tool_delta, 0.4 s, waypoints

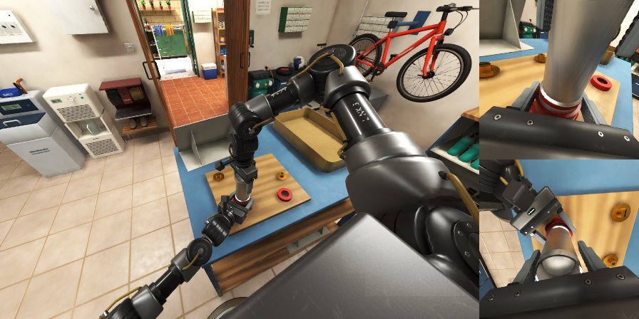R 13 518 407, 0 100 0, -56 0 83, 71. L 18 618 415, 48 25 84, 87 0 -50, 73. Base. Camera 1507, 0 69 73, 100 0 0

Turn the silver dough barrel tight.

R500500500500500563482 L500500500500500500490 B500500500
